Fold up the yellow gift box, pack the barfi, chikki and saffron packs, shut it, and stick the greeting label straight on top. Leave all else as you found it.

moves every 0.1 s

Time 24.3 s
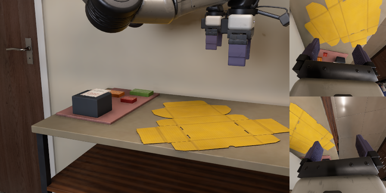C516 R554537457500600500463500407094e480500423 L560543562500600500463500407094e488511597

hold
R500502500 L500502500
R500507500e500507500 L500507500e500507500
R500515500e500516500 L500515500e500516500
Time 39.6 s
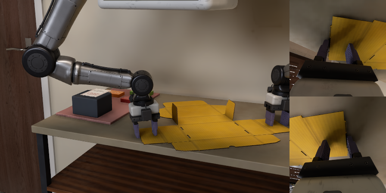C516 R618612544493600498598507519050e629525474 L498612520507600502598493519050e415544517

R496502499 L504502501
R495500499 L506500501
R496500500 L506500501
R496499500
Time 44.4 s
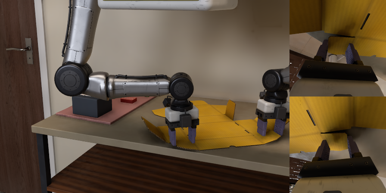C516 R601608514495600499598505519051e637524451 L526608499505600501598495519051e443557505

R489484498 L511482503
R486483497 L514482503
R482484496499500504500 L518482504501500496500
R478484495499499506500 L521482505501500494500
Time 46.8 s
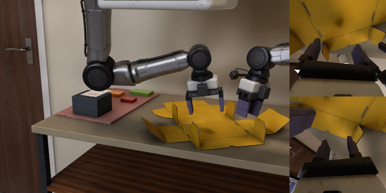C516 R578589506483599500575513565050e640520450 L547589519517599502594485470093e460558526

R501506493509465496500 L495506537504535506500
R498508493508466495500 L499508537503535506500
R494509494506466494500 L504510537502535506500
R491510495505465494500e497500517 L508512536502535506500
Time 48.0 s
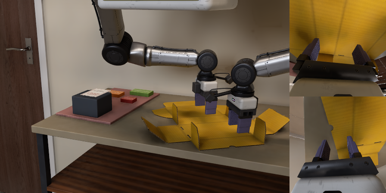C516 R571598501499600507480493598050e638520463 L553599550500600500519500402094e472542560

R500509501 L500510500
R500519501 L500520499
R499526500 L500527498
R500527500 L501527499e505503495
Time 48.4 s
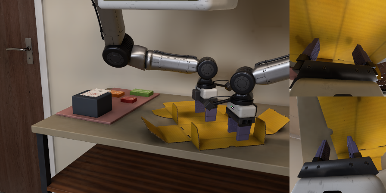C516 R570606502499600506480493598050e635523463 L553607550500600500520500402094e473544558

R500523501 L500524500
R500516503 L500519501
R499508504 L500512498
R499502505 L501509497
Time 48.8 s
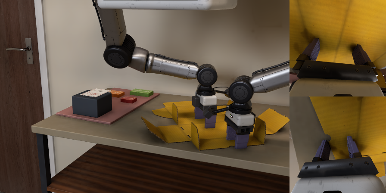C516 R570612503499600506480494598050e633526463 L553612550500600500520500402094e474544557

R499499505 L501509495
R500500505 L501509493
R499499505
R500498505
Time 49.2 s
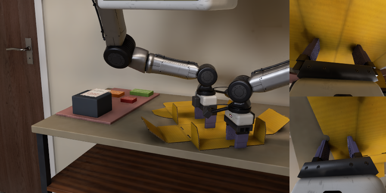C516 R570612504499600505480495598052e632526465 L553612550500600500520500402094e474544557

R500495505
R499491506502500501500 L502509493
R499485507
R499479509
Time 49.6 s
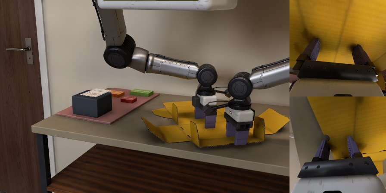C516 R570608504499600505480495598052e633525465 L553612550500600500520500402094e475544557

R497473515
R497471518
R499483509 L501509494
R502501495 L501509496
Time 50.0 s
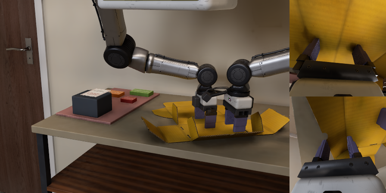C516 R569600508499600506480494598050e635522467 L553612550500600500520500402094e475545557

R504522483
R504532480 L501509497
R502524492500500500500
R500507504499500500500
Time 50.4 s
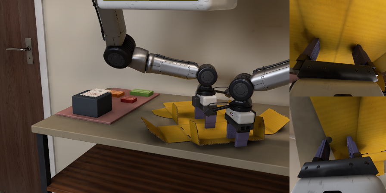C516 R570610503498600506480493598050e633526463 L553612550500600500520500402094e475545557

R499493510e499496513
R500487508498500499500
R499482511
R498480514499500500490
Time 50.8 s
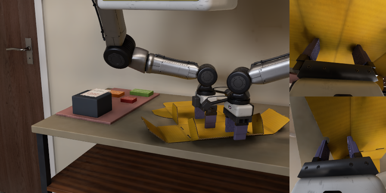C516 R569605506499600503481496598051e634523467 L553612550500600500520500402094e475545557

R498481516499500500500 L501509497
R497485518499500499475
R497492520
R497500521500500500474
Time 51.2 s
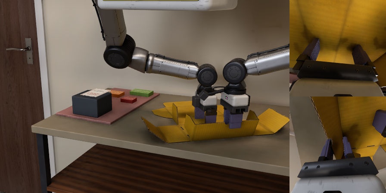C516 R568600513500600501481499598025e633521472 L553612550500600500520500402094e474545557

R498505514
R499508510499500500479
R500507503
R501504499
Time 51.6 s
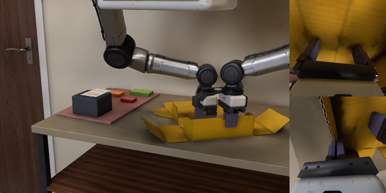C516 R568602516500600500480500598002e631522476 L553612550500600500520500402094e474545557

hold
hold
hold
R501505500 L493497503
R502507500 L483486508
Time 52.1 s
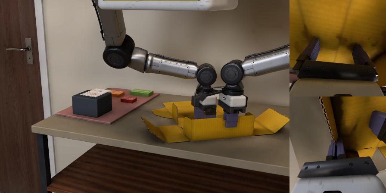C516 R568602515499600500480500598002e631522476 L551611551500600500520500402094e473545557

L466483514
L453489514
L444497505
L447501495
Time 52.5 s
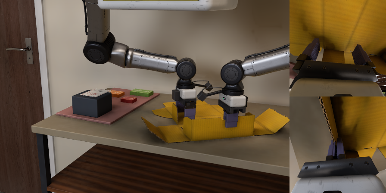C516 R568602516499600500480500598002e631522476 L532607554500600500520500402094e456541562

L468501487
L491500483
L503495485
L503490488
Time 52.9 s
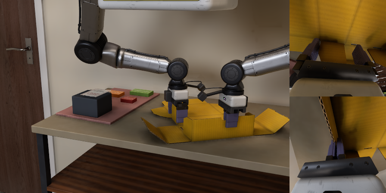C516 R568602515500600499479500598002e631522476 L527606550500600501520501402094e448541560

L502487488
L503486486
L504486483
L504486481498500500495
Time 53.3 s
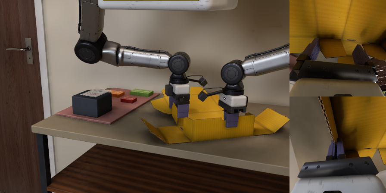C516 R568602515500600499478501598002e631522476 L528599546500600502520502402094e448541560

L504488479e506501499
L505490478498500500487
L505492478497500500500
L505495476495501499489
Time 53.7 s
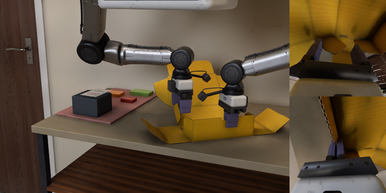C516 R568602515500600499478501598002e631522476 L529594540500600502520502402078e450541560

L504498477494501499500
L503501479494500499497
L503503480494500499500
L503504481495500499500
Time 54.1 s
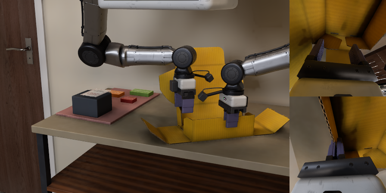C516 R568602515499600499478501598002e631522476 L531593532501600496520496402072e452543558

L503506482496500499500
L502507484498500500500
L501509490502500501500
L499511495505500501500
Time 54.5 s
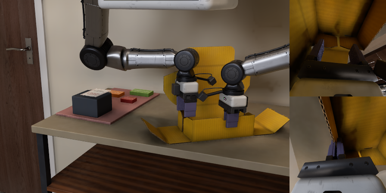C516 R568602515499600499478501598002e631522476 L532594527501600498519498402072e454545555

L499509499504500501500
hold
L498507500
hold
R499500500500500500500
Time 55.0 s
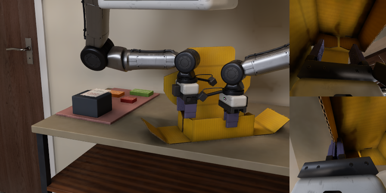C516 R568602515500600499478501598002e631522476 L532595527500600501519501402072e455546554

hold
hold
hold
hold
R499500500500500500513 L501509500
